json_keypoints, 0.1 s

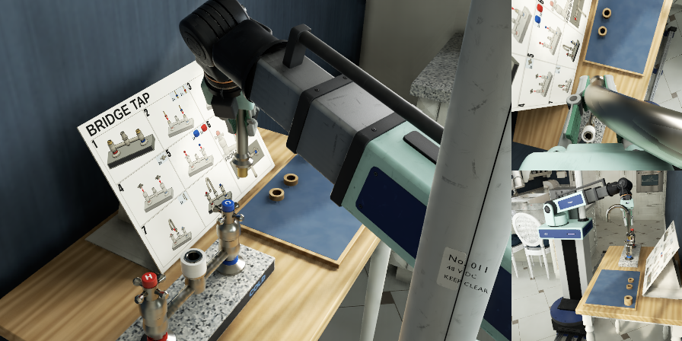R 321 568 284, 48 14 -86, 27 -96 -1, 19. Camera -357 144 724, 72 42 -55, 51 -86 0
{"arm": {"points": [263.2, 551.0, 387.5, 316.1, 586.7, 284.1, 326.6, 549.0, 283.8]}}

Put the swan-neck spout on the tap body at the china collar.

{"arm": {"points": [188.9, 544.5, 397.9, 243.8, 570.7, 294.0, 249.2, 551.3, 293.9]}}
